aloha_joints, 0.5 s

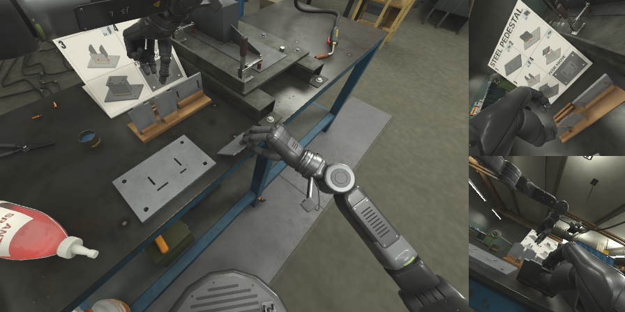R joints 15 36 -15 119 109 -22 -61, 486 -106 54, 51 72 -47, 38 31 87, 0, tips 16 41 124, 24 56 125, 7 54 126, -10 43 56, -22 42 51. L joints 124 7 -108 63 -102 99 -98, 641 102 166, -15 21 -97, -79 -61 -1, 36, tips 15 -21 124, 24 -72 125, 6 -73 125, -10 -40 66, -21 -39 60. Torso joints 135. Base. Head -8 42. Camera 180 -22 450, 56 -10 -82, -14 -99 2
[2.172, 0.121, -1.885, 1.091, -1.785, 1.719, -1.703, 0.38, 0.015, -0.021, 0.124, 0.024, -0.072, 0.125, 0.006, -0.073, 0.125, -0.010, -0.040, 0.066, -0.021, -0.039, 0.060, 0.258, 0.634, -0.256, 2.075, 1.899, -0.388, -1.060, 0.00, 0.016, 0.041, 0.124, 0.024, 0.056, 0.125, 0.007, 0.054, 0.126, -0.010, 0.043, 0.056, -0.022, 0.042, 0.051, 0.135, 0.000, 0.000, 0.000, -0.141, 0.735]

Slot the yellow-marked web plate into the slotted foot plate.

[2.175, 0.124, -1.884, 1.095, -1.785, 1.720, -1.702, 0.38, 0.015, -0.021, 0.124, 0.024, -0.073, 0.125, 0.006, -0.073, 0.125, -0.010, -0.040, 0.066, -0.021, -0.039, 0.060, 0.580, 0.851, -0.486, 2.168, 1.139, -0.489, 0.022, 0.00, 0.017, 0.061, 0.116, 0.022, 0.045, 0.121, 0.005, 0.044, 0.121, -0.011, 0.043, 0.056, -0.022, 0.042, 0.050, 0.135, 0.000, 0.000, 0.000, -0.141, 0.734]
